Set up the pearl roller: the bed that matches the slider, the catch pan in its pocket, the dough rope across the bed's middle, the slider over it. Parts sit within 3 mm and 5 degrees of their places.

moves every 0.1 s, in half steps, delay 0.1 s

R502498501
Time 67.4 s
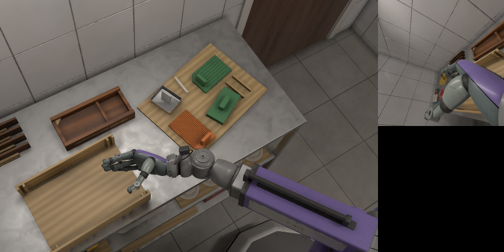C565 R480778345424485437436529571093t515490622i521603619m504605623r487605619l472601598e558776345

hold
Ri501500500r500493502l500498501
Ri502500500m501500500r500464501l501481507
Rm502500500r501442485l504457503
Rm502500500r503438464l509439482
Ri501500500r504460461l509451468
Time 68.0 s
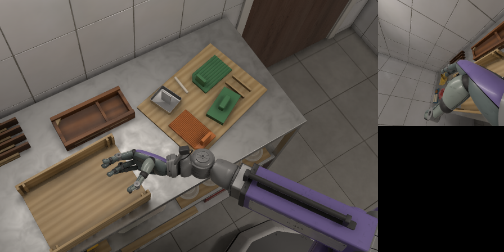C565 R480778345424485437436529571093t515490622i523603619m505605623r487560616l474572605e558776345

Rr503483471l507473470
Rr501497489l503492483
Rr500499494
R512504515503498499500t500504500i500497501m500496500r500499497l501499497
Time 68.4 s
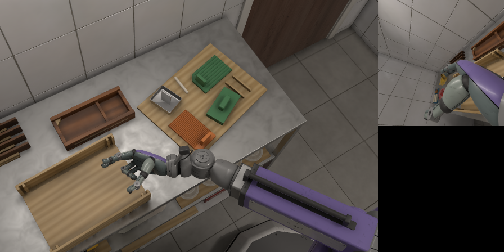C565 R480778345424485437436529571093t515490622i524603619m506605623r491532581l481533573e558776345

R525512539507498497500t500507500i500494502m500493500
R541522569510496495500t500510500i500491503m500490500
R555530592515494491500t500511500i500492502m500489500
R563536606518492490500t500511500i500491502m500489500
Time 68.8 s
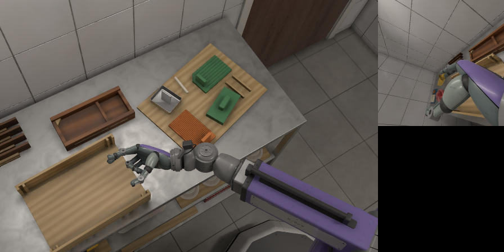C565 R485781354425490435435527571083t515498622i524596621m506597623r491531579l481532571e563778355

R567538614521492490500t500511500i500491501m500489500
R567538614521494490500t500503500i500492501m500495500
R567538614521494490500t500501500m500496500
R567538614521494490500t500499500
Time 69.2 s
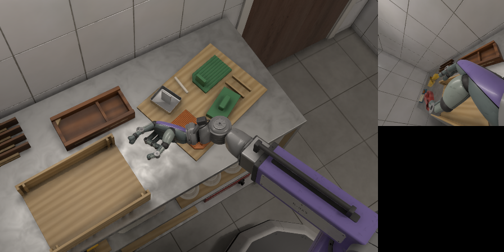C565 R497789375428504431433522571063t515508622i524586623m506586623r491531579l481532571e572780374

R565538613521494490500t500501500
R567538614521494490500
R567540614521494490500t500506500i500497500m500497500r500500498l501500499
R567540611521494490500t500502500i500500499m501500500r500500499l501500500
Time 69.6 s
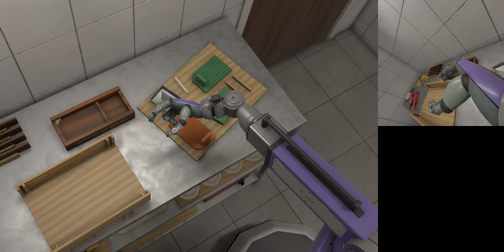C565 R510797397431518430432517571061t515509622i524585623m506584623r491531579l481532571e580782395

R565538610521494490500t500504500i500499500m500498500
R567538611521496490500t500499500i500502500m500502500
R565538610521496490500i500501500m500501500
R567538611521496490500
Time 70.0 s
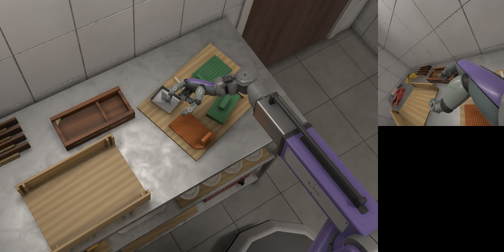C565 R525806421436534431430511571058t515511622i524584623m506584623r491531578l482532570e588785414

R567538611521496490500
R566538609521496490500
R563540606521498490500
R560540600521498490500
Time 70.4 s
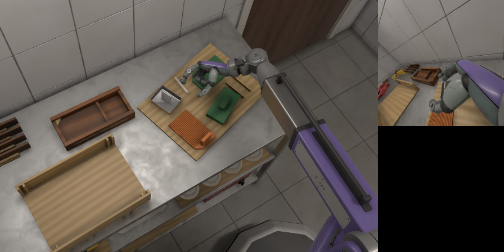C565 R536814440440545434429507570059t515511622i524585623m506584623r491531578l482532570e597788434

R556538595520498491500
R553538588517498492500
R546540580517498492500
R533542559514500493500
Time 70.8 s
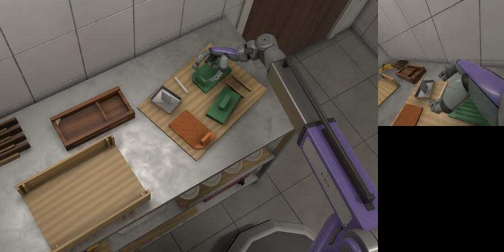C565 R547822458443556439428502569059t515511622i524585623m506584623r491531578l482532570e604792449

R518542535510500495500
R506532516507500497500
hold
hold
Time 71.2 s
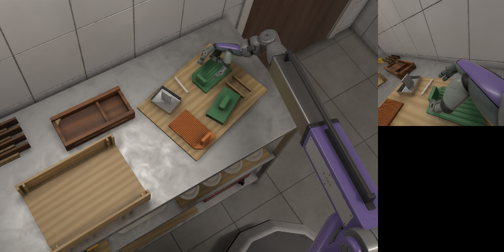C565 R550829465445561443428500569059t515511622i524585623m506584623r491531578l482532570e605796453

R499498497
hold
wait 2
R501496498
hold
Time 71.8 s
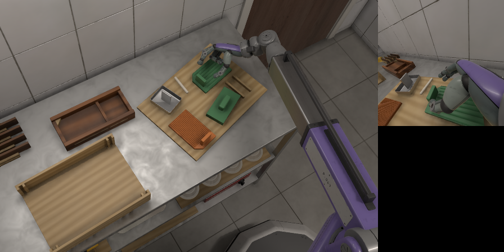C565 R550830465445561443428500569059t515511622i524585623m506584623r491531578l482532570e605796452

hold
hold
R493510488
R485522479
R480530475500502500500
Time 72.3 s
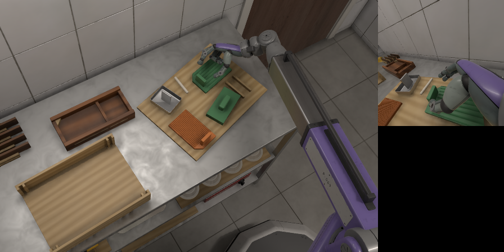C565 R549831464445561443428500569059t515511622i524585623m506584623r491531578l482532570e604798451

R481530478t500502500i500496500m500498500
R484530480t500504500
R486528481t500510499i500493500m500495499r500499498l501500499
R491518487t500502500i500499500m500498500r500499500l500501501
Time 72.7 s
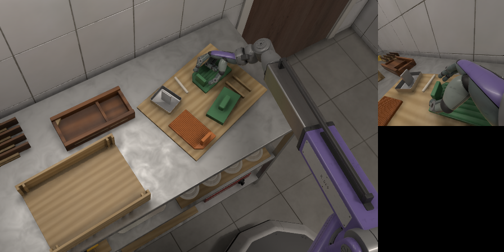C565 R545837460445561443428500570054t515513622i524581623m506583623r491531578l482532570e601803447

Rt500504499i500497500m500497499r500500499l501500500
Rt500497500i500502500m500501500r500500501l500501501
Ri500498500m500499500
Rt500501500i500495500m500496500
Rt500503500
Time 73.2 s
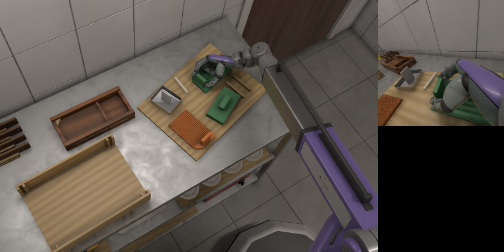C565 R545839459445561443428500570050t515515622i524579623m506580622r491531579l482532570e600804447

Ri500495500m500496500r500500499
Rt500503500i500496500m500496500
Ri500501500m500496500
Rt500498500m500496500
Rt500505499i499497500m500498500
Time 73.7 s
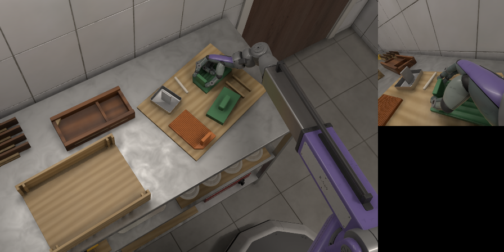C565 R545839459445561443428500570043t515517622i524575623m506574623r491531578l482533570e600804447

Rt501519496i499489499m500492498r500499497l501499498
Rt503532490i498483497m499486495r500499496l502499496
R500496500t503534488i498483496m499484494r500499496
R500482500t503534488i498481496m499482494r500499496l502500496
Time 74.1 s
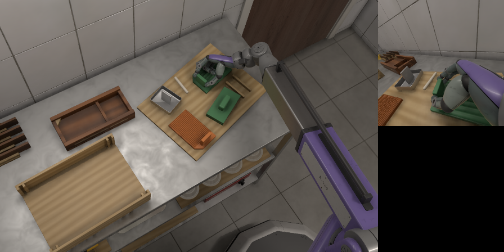C565 R545839459445561444428500570038t515520621i523573623m506573622r492530575l483532567e600804447

R500464500r500499496l501499496
R501442498r500499496l501499496
R501426498r500499496l501499496
R501418498t504534487r500499496l501500496
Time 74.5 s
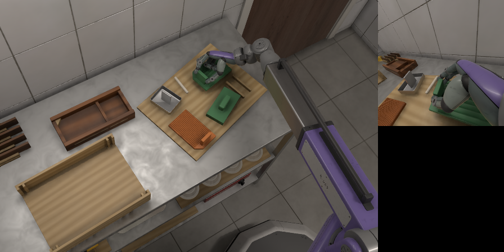C565 R545830459445562444429500570038t515519622i523572623m506573623r492529571l483531562e600796446

R501416498
R501424498r500499496l500500497
R501438498
R501460498r500500496l500500498
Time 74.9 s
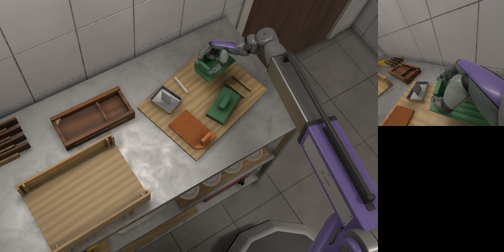C565 R545815459445562444429500570038t515520622i523572623m506573623r492528567l483530558e601783446

hold
hold
Rr500501497
hold
B501502500
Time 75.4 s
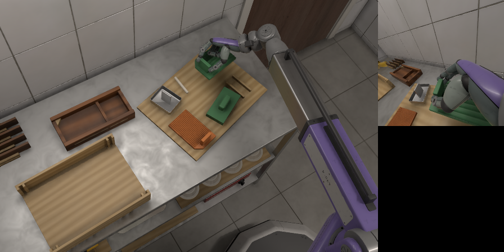C565 R545814459445561443428500570038t515520622i523572623m506573623r492529565l483531556e601782446

B505508500
B510518500
B516527500
B521536500
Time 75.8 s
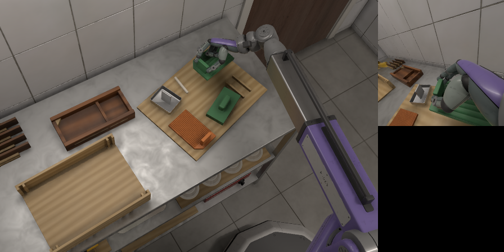C565 R540814457445561443429500570038t515520622i523572623m506573623r492529564l483531556e594782443

B525543500
B529550500
B532555499
B534559499
